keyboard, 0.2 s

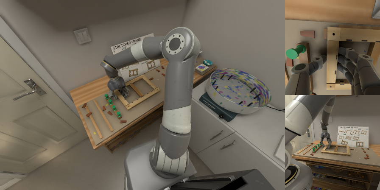R -170 650 521, 4 100 2, 80 -4 59, 32, tips 0 -30 176, 30 26 178, 0 26 178, -30 26 178. Camera 691, 0 78 63, 100 0 0

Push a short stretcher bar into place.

> z8 thumb 0 -4 0 index 0 4 0 middle 0 5 0 ring 0 4 0
